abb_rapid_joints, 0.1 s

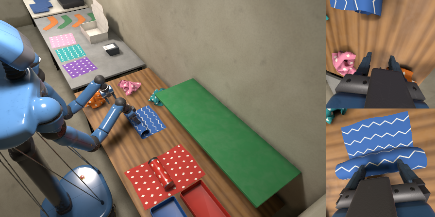R joints -29 20 91 -12 -89 28, 584 15 88, 42 0 -91, -1 -100 0, 93. L joints 8 8 115 2 -108 -97, 506 267 108, 26 0 -97, -97 0 -26, 52. Torso joints 672. Base. Camera 139 -1033 1348, 38 58 -72, 85 -53 2
T_ROB_R: MoveAbsJ [-29.4,20.4,91.0,-12.0,-89.4,27.7], vmax, fine, tool0;
T_ROB_R: g_MoveTo 93.1;
T_ROB_L: MoveAbsJ [8.0,7.7,115.3,2.2,-108.2,-97.1], vmax, fine, tool0;
T_ROB_L: g_MoveTo 51.5;
Set_torso [672.0];
Set_base [0.0,0.0,0.0];

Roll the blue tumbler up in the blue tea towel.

T_ROB_R: MoveAbsJ [-29.0,21.2,89.6,-11.9,-88.7,27.4], vmax, fine, tool0;
T_ROB_L: MoveAbsJ [7.9,7.8,115.1,2.2,-108.2,-97.1], vmax, fine, tool0;
Set_base [0.1,0.0,0.0];
